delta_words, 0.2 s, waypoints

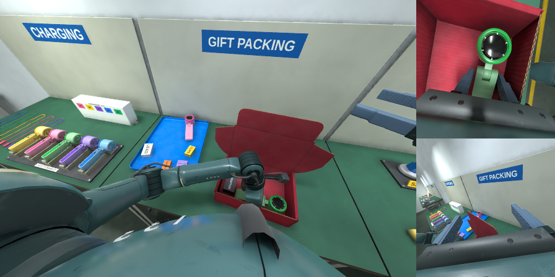R 328 142 242, -51 8 86, 86 1 51, 110. L 189 526 203, 33 94 -12, -35 0 -94, 51. Base. Camera 1354, 0 70 71, 100 0 0

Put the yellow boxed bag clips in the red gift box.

L up 4 B500500500
